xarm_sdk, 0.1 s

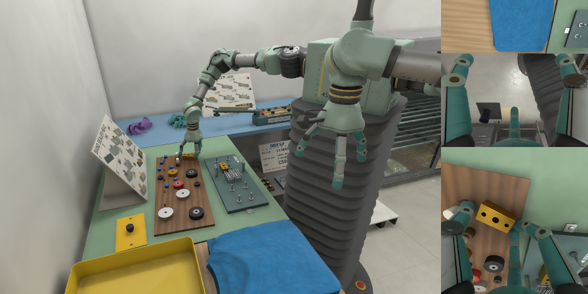R 248 -615 37, 1 -1 -100, -57 82 -1, 49, tips 0 -81 146, 7 4 147, -7 4 147. L 435 123 360, 0 0 -100, 0 -100 0, 142, tips 0 82 147, 71 -41 147, -71 -41 147. Base. Camera 971 299 674, -63 -63 -46, -69 72 -4
right.set_servo_cartesian([248.0, -614.6, 36.8, -179.3, 0.2, -145.1])
right.set_gripper_position(295)
right.move_thumb(0.0, -81.1, 146.3)
right.move_index(7.5, 4.1, 147.0)
right.move_middle(-7.4, 4.0, 147.1)
left.set_servo_cartesian([435.1, 122.9, 360.2, -180.0, 0.1, 0.1])
left.set_gripper_position(850)
left.move_thumb(0.0, 82.0, 146.6)
left.move_index(71.1, -41.1, 146.5)
left.move_middle(-71.1, -41.0, 146.5)
base.move(0.0, 0.0, 0.0)

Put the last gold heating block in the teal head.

right.set_servo_cartesian([247.7, -615.1, 34.1, -180.2, 0.1, -145.0])
right.set_gripper_position(279)
right.move_thumb(0.0, -72.1, 147.3)
right.move_index(7.1, 4.3, 146.9)
right.move_middle(-6.3, 3.4, 146.0)
left.set_servo_cartesian([435.6, 122.3, 360.1, -179.9, 0.1, 0.1])
